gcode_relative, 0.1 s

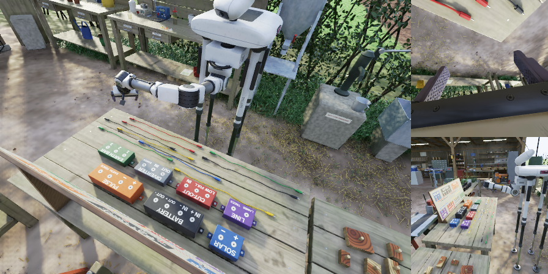R 523 -469 183, -31 -44 -84, 72 -69 9, 110. Base. Camera 1208 311 854, -67 -24 -71, -42 90 9

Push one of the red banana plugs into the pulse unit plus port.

G91 G1 X0.2 Y0.2 Z-0.5 A0.0 B0.2 C0.3 S110.0
